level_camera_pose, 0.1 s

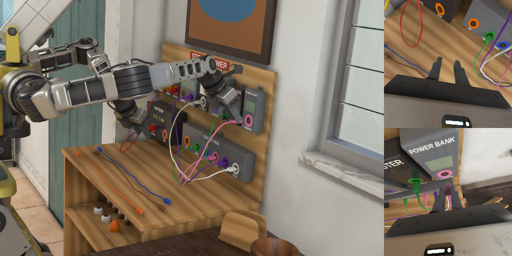R 164 387 1551, 55 77 33, 51 0 -86, 14. L -137 520 1765, 38 76 53, 82 0 -58, 30. Base. Camera 665, 2 27 96, 100 -7 0
R541597638555577533551500414014 L466630691538576553582500442030 B500500500

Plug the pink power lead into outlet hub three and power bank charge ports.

R542597638554577533551501414000
